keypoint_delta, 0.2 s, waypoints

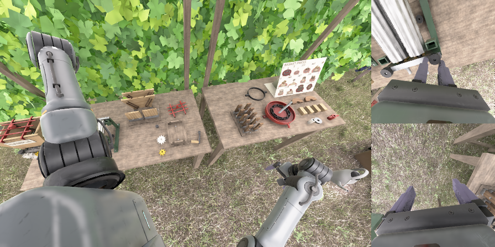R 465 681 75, 0 100 0, -54 0 84, 94. L -543 741 289, 0 100 0, 95 0 -30, 27. Base. Head 57 60. Camera 904, 0 87 50, 100 0 0

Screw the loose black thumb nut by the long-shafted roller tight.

R500500500 L513502528501499501501499500 B500500500 E496499
